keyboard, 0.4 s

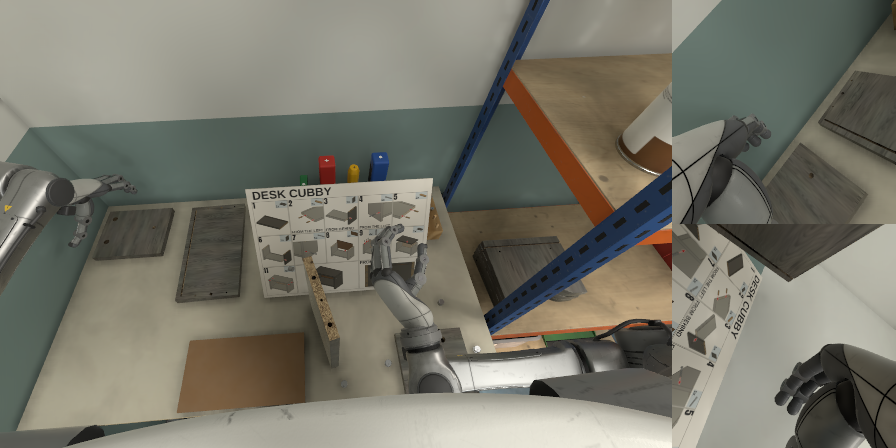R 129 490 288, 38 -8 92, -86 -39 32, 45, tips 14 20 134, 25 82 136, 6 81 135, -11 82 131. L -555 626 433, -10 99 -13, -21 -15 -97, 104, tips 6 39 115, 25 -142 112, 7 -143 112, -11 -143 108. Base. Head -5 56. Camera 1588, 0 83 56, 100 0 0

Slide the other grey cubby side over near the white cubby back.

R> x1 L> a7 f63 w39 i4 q11 l4
